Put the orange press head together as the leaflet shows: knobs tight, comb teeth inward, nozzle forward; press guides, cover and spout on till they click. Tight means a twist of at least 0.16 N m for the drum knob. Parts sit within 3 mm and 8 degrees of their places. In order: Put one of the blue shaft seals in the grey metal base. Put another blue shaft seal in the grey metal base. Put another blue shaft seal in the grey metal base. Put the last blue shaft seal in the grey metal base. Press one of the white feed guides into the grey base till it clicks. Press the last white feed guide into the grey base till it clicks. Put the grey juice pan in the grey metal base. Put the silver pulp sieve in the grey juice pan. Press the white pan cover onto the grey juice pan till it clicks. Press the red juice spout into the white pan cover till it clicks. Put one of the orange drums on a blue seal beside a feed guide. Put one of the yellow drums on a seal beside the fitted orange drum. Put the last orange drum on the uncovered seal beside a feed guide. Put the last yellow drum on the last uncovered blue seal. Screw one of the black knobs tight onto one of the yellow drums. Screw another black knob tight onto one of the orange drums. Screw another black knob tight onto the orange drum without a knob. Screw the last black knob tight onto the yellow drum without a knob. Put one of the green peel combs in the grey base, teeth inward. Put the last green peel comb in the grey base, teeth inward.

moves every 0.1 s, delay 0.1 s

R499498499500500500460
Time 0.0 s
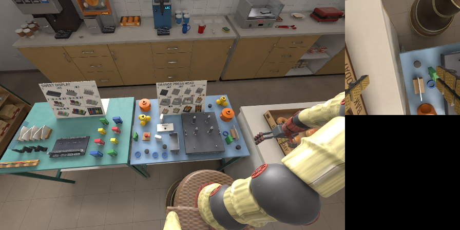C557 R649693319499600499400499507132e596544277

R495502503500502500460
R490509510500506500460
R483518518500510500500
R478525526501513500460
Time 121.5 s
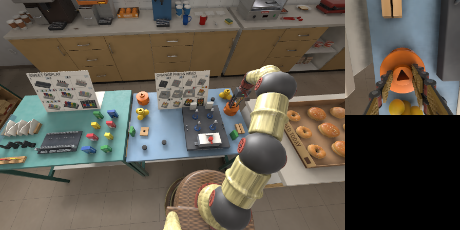C558 R625707402500600500400500492041e589578323

R475453489500487499500
R467453485500483500500
R464457485499481500500
R464461485499480500500
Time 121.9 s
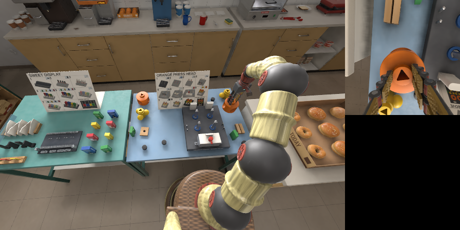C557 R615689398501600501404501472041e582565315

R463461486499480500500
R463461485500480501500
R463461484500479501500
R463468484500479500500
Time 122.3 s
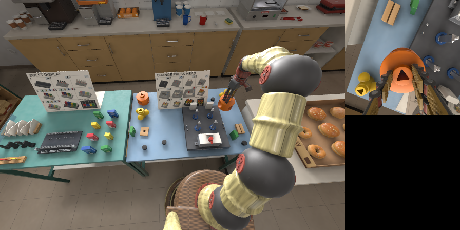C558 R600674392500600501416501445041e573552305

R463476484499479500500
R462487484499479501500
R464494485499480501500
R472502488500484500500
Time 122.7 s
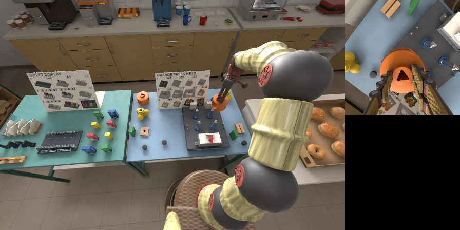C557 R584666386500600501437501422041e565544297

R481505492500489500500
R491504495
hold
hold
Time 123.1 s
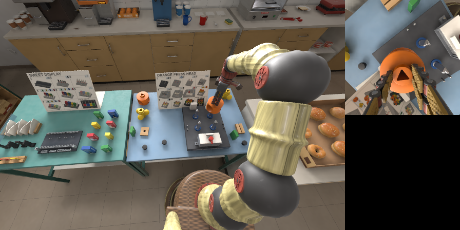C557 R577668384500600500448500415041e561543295

hold
hold
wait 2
R501497498
hold
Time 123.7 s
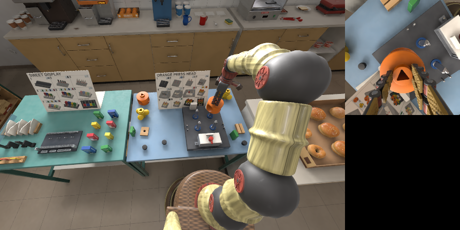C557 R577668384500600500448500415041e561543295

hold
hold
R501506500
R502514501499500500500
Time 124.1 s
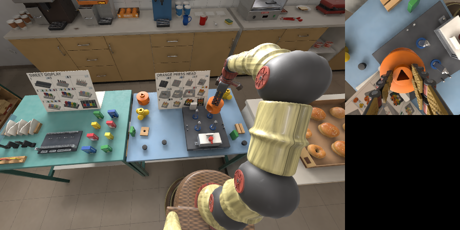C557 R577668383500600500448500415041e561543295

R502516500
R501512500
R500511498
R500512498
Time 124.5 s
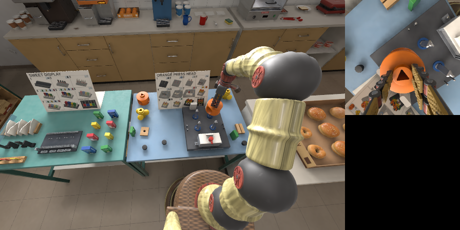C557 R578675384500600499448499415041e562546298

R500509499
hold
hold
hold
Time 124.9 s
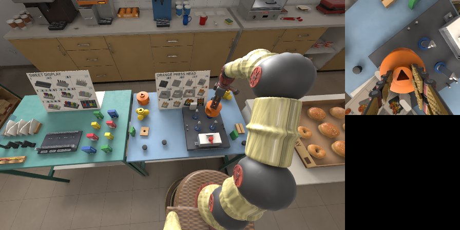C557 R578679384500600499448499415041e562547300

R501505498
R501514498
R500521499
R500522500
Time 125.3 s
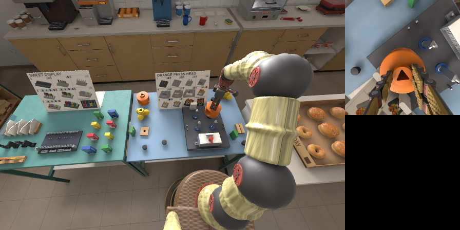C557 R578684384500600499448499415041e563549302

R500521499
R501518498
R501513499
R500508499
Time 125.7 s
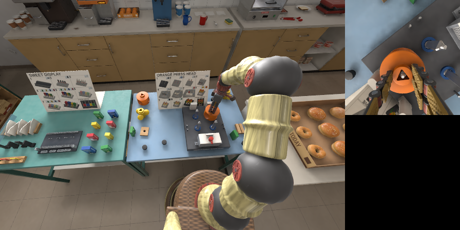C557 R578693383500600499448499415041e563553306

R500503499
hold
hold
R500500499500500501515
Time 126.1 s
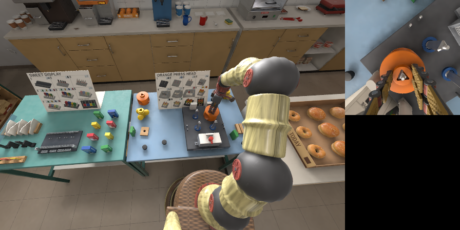C557 R578695384500600499448500415041e564554308

R500499499
R500498499
hold
hold
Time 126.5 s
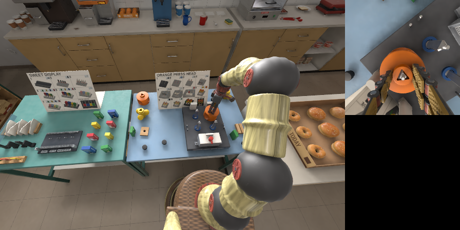C557 R578695384500600499448499415047e564554307

hold
hold
hold
R501486499500500500506
R503474501
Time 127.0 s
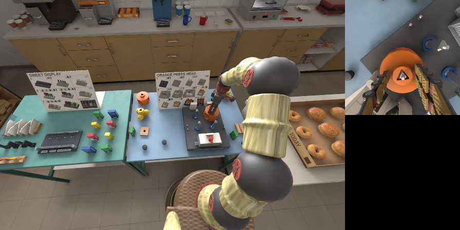C557 R578695384499600499448499415056e564554307

R511470513
R521476526
R530489538
R534502543
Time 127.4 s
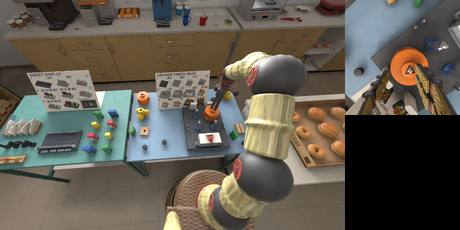C557 R583684390499600500448499415060e566552307

R535510543
R534512541
R533512540502500499500
R533513541
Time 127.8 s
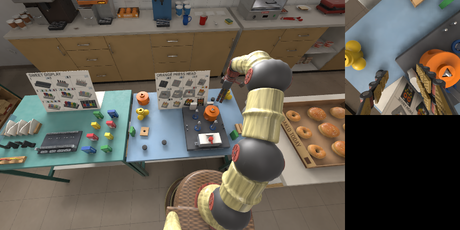C558 R597688407499600498448498415062e573565319

R533513542
R533514542
R531513540
R529512536
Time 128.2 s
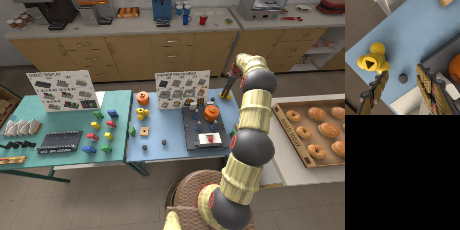C558 R611694426499600499448499415062e581585332

R524509531
R519507525
R511505515
R504502504
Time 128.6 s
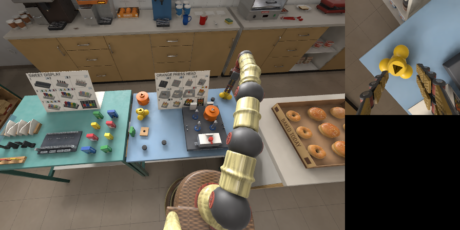C558 R622698439499600499448499415062e587609341

hold
hold
hold
hold
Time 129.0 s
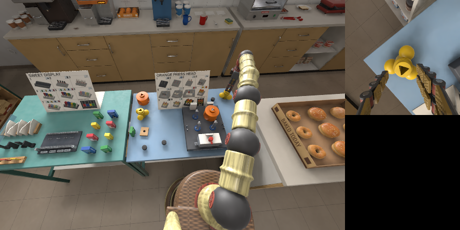C558 R623699441500600500448500415062e588613342

hold
R496499496
R496499496e499515503
Re500518504
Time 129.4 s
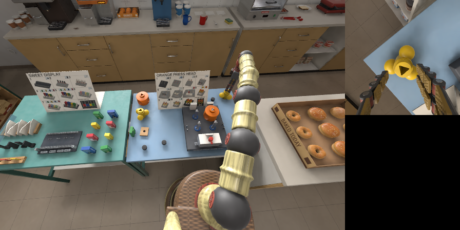C558 R623700441500600500448500415062e588613342

hold
hold
R499508496
R499518495
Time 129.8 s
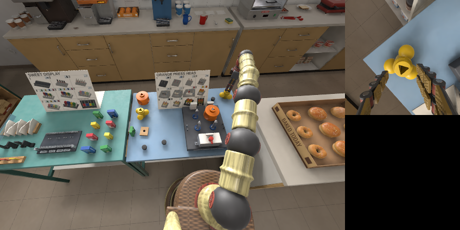C558 R623699441500600500448500415062e588613342

R499521495
R499515497
R499507497
R498501497
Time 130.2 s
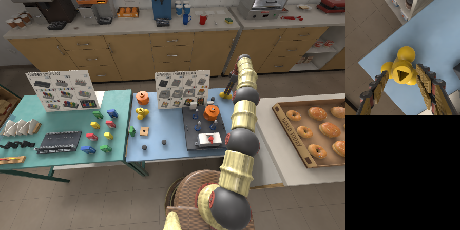C558 R623707440500600500448500415062e588616343

hold
R498497497500500499470
hold
hold
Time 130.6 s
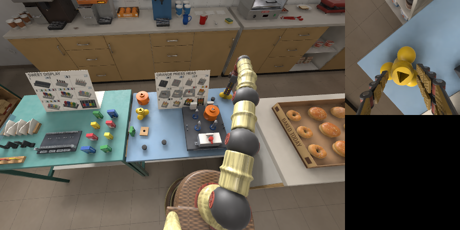C558 R623707441500600500448500415062e588617343

hold
hold
hold
hold
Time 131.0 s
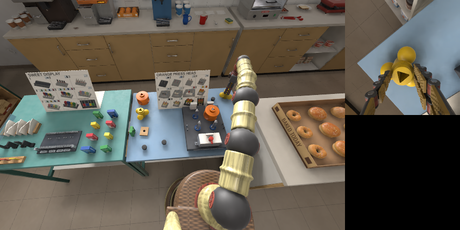C558 R623707441500600500448500415046e588617343

hold
hold
hold
hold
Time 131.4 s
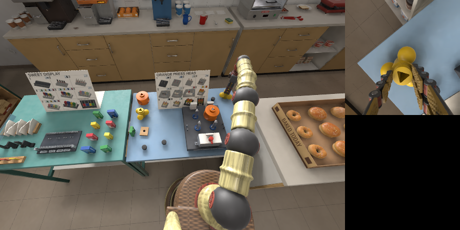C558 R623707441500600500448500415040e588617343

hold
R497487495501501500500
R496476492
R492467485501503500500
R487466475500505500500
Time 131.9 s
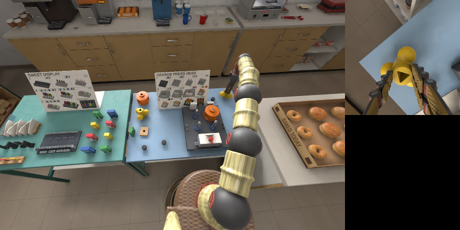C558 R622702438500600501447501415040e587610341

R482468467499506500500
R479469462499508500500
R478472459499509500500
R478472459499509501500
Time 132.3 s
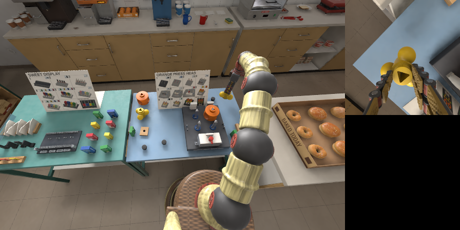C558 R615690425501600501438502422040e583585332

R478473459499508501500
R478473459499508501500
R478473459499508500500
R478473459498509500500
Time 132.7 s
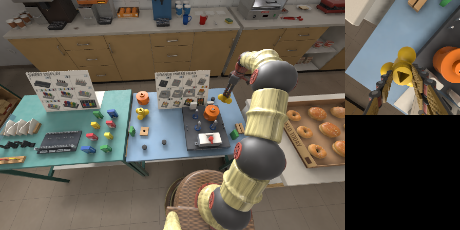C558 R606680408500600502429501430040e577565318

R477474458498509501500
R478474458499509501500
R478478457499509501500
R477481457499509500500
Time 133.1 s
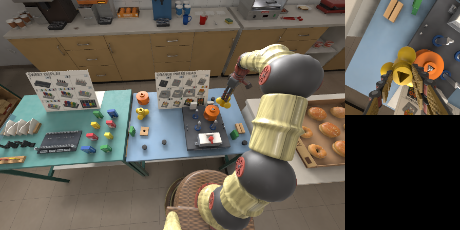C557 R596670391501600501420501440040e570550303

R476486455499509500500
R475489455499510501500
R476492454499510501500
R477494455499509501500
